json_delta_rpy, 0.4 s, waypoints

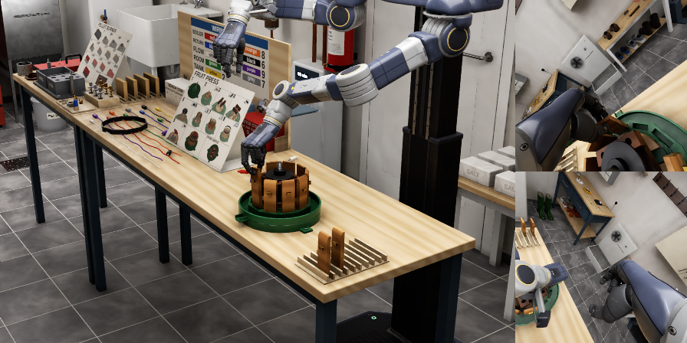R 500 -212 433, 0 0 -100, 86 50 0, 28, tips 15 17 125, 15 77 125, 6 44 74, -10 40 66, -21 39 60. L 504 -95 162, 3 12 -99, -100 0 -3, 7, tips 14 -36 124, 23 -58 125, 6 -58 125, -10 -43 56, -22 -42 51. Base. Camera 1618 1647 979, -50 -78 -37, -84 54 -1

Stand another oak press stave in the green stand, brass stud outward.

{"right": {"position": {"x": 0.0, "y": -0.2, "z": 0.0}, "thumb": {"thumb_x": -0.2, "thumb_y": -0.1, "thumb_z": 0.0}, "index": {"index_x": -0.4, "index_y": -0.5, "index_z": 0.0}, "middle": {"middle_x": 0.0, "middle_y": -0.4, "middle_z": 0.3}, "ring": {"ring_x": 0.0, "ring_y": 0.0, "ring_z": 0.1}, "little": {"little_x": 0.2, "little_y": 0.0, "little_z": 0.1}}, "left": {"position": {"x": 1.6, "y": 1.8, "z": -4.3}, "rotation": {"roll": -1.0, "pitch": 0.2, "yaw": 0.0}, "grip": 0.00, "thumb": {"thumb_x": 2.1, "thumb_y": -20.2, "thumb_z": -7.3}, "index": {"index_x": -1.3, "index_y": 10.6, "index_z": -4.0}, "middle": {"middle_x": -0.7, "middle_y": 10.4, "middle_z": -4.7}, "ring": {"ring_x": -0.1, "ring_y": -0.2, "ring_z": 0.0}, "little": {"little_x": 0.3, "little_y": 0.0, "little_z": -0.1}}, "base": {"forward": 0.0, "left": 0.1, "turn_left": 0.0}}
